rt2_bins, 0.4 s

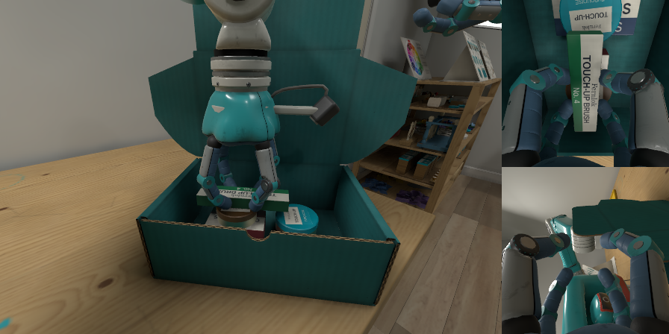R 475 -172 289, 4 99 -10, -74 -4 -67, 46, tips 0 -30 123, 29 0 124, 0 30 123, -29 0 123. L 407 37 63, 0 0 -100, -74 -68 0, 36, tips 0 25 122, 25 0 122, 0 -25 122, -25 0 122. Base. Head 5 24. Camera 170 7 207, 91 7 -41, 8 -100 0

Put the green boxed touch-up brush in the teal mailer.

0 128 128 128 128 128 128 155 128 126 128 131 128 128 128 130 128 126 128 128 128 128 128 128 128 128 190 128 140 133 146 126 136 128 111 135 111 126 135 128 128 128 128 128
